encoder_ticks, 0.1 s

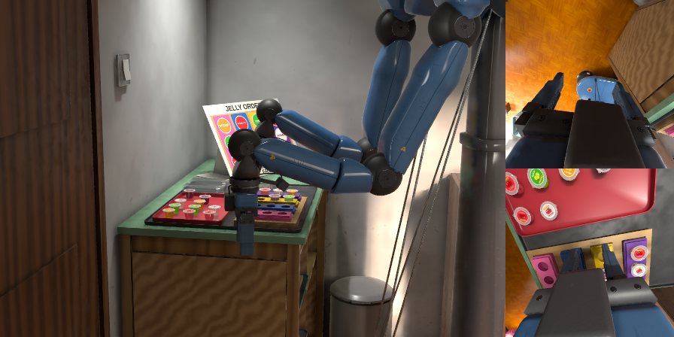R joints 2 4 116 -4 -106 13, 487 -242 87, 23 -7 -97, -28 -96 0, 45. L joints 1 19 90 0 -109 -1, 546 224 57, 0 0 -100, 0 -100 0, 94. Torso joints 697. Base. Camera 680 1712 524, -10 -98 -19, -99 10 1
2068,2090,3363,2006,844,2194,45,2060,2266,3075,2048,803,2036,94,697,0,0,2048

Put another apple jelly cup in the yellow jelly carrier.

2061,2170,3263,2005,867,2202,45,2060,2265,3076,2048,803,2036,94,697,0,0,2048
